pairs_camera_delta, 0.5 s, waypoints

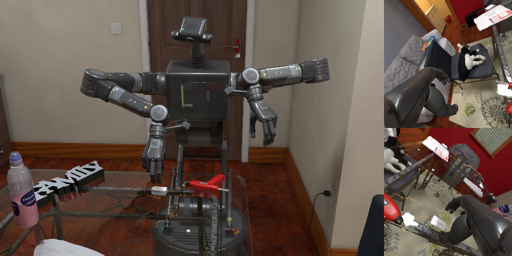R -119 174 1337, 1 94 34, -16 33 -93, 56, tips 15 11 124, 24 82 125, 6 82 125, -10 40 66, -21 39 60. L 246 38 1335, 0 94 35, -49 -30 82, 61, tips 15 -9 124, 24 -85 125, 7 -85 125, -10 -40 66, -21 -39 60. Camera 685, -1 -94 -35

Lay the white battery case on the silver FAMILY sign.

R: position x=-6 y=+25 z=+9 rotation rx=+0.0 ry=+0.1 rz=-0.3 grip=-15 thumb thumb_x=+0 thumb_y=+8 thumb_z=+0 index index_x=+0 index_y=-9 index_z=+0 middle middle_x=+0 middle_y=-9 middle_z=+0 ring ring_x=+0 ring_y=-1 ring_z=+0 little little_x=+0 little_y=+0 little_z=+0 | L: position x=-1 y=+0 z=+0 grip=-1 thumb thumb_x=+0 thumb_y=+0 thumb_z=+0 index index_x=+0 index_y=+0 index_z=+0 middle middle_x=+0 middle_y=+0 middle_z=+0 ring ring_x=+0 ring_y=+0 ring_z=+0 little little_x=+0 little_y=+0 little_z=+0
